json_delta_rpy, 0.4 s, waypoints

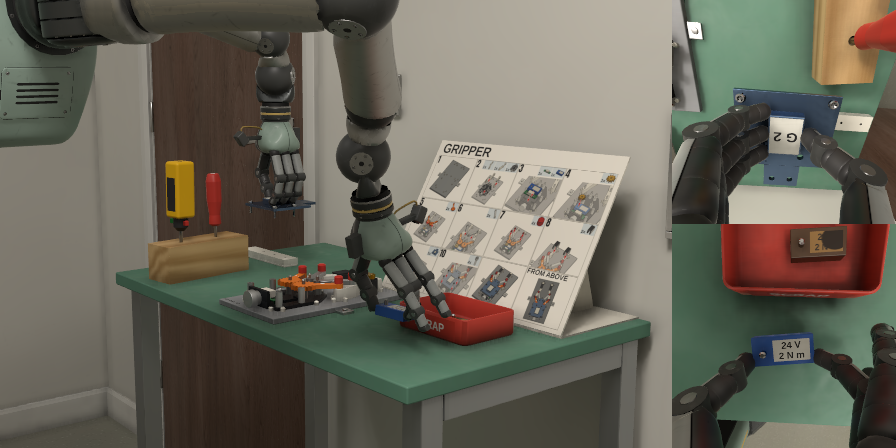R 486 -345 57, 25 2 -97, 6 -100 -1, 52, tips 0 -36 145, 23 85 142, 0 34 146, -23 83 143. L 658 167 153, -1 0 -100, 5 100 0, 29, tips 0 25 145, 23 -21 147, 0 -22 146, -23 -22 146. Base. Camera -473 -1365 414, 63 76 -17, 77 -64 0

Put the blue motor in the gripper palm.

{"right": {"position": {"x": -1.9, "y": 96.9, "z": 42.4}, "rotation": {"roll": 0.3, "pitch": 15.8, "yaw": -1.7}, "grip": 0.30, "thumb": {"thumb_x": 0.0, "thumb_y": 12.8, "thumb_z": -2.5}, "index": {"index_x": 0.0, "index_y": -2.0, "index_z": 1.0}, "middle": {"middle_x": 0.0, "middle_y": -21.0, "middle_z": -5.0}, "ring": {"ring_x": 0.0, "ring_y": -3.6, "ring_z": 2.1}}, "left": {"position": {"x": 0.3, "y": 0.3, "z": 0.3}, "grip": 0.11, "thumb": {"thumb_x": 0.0, "thumb_y": -16.5, "thumb_z": -6.2}, "index": {"index_x": 0.0, "index_y": 9.4, "index_z": -3.3}, "middle": {"middle_x": 0.0, "middle_y": 8.2, "middle_z": -2.4}, "ring": {"ring_x": 0.0, "ring_y": 9.9, "ring_z": -3.0}}, "base": {"forward": -0.4, "left": 0.2, "turn_left": 0.0}}
